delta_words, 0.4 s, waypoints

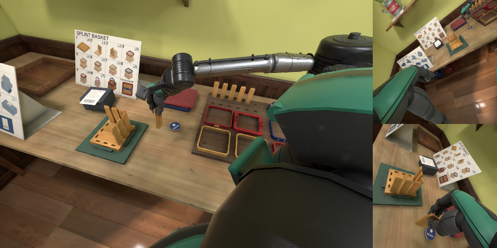R -87 372 408, -2 100 3, -67 -4 74, 3, tips 15 36 125, 24 55 126, 7 54 125, -10 42 56, -22 41 51. L -561 79 -156, -1 100 -1, -9 -1 -100, 96, tips 15 12 123, 21 -106 124, 4 -106 125, -13 -107 122, -28 -104 102. Base. Head -44 45. Camera 567, 3 73 68, 100 -4 0

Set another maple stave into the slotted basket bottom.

R left 142 up 2 near 58 tipaway 1 ccw 17 tipleft 1 close 3t502518494i498492496m499491495r500499501l500500500 L down 1 B500500500
